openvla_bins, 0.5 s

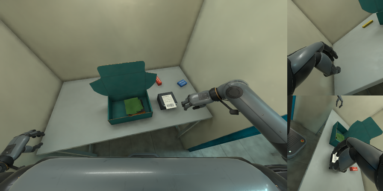R 270 71 555, 1 47 88, -100 -5 4, 32, tips 17 22 123, 26 71 125, 6 71 124, -13 40 66. L -557 239 515, -9 26 96, 22 94 -24, 29, tips 17 -24 123, 26 -70 124, 6 -70 124, -15 -70 121. Base. Head 0 54. Camera 679, 0 -58 -81

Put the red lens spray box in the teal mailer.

128 128 128 128 128 128 87 128 128 128 128 128 128 128 128 128 128 128 128 142 126 130 128 135 139 79 128 128 128 128 128 128 128 128 128 128 128 128 157 129 142 128 128
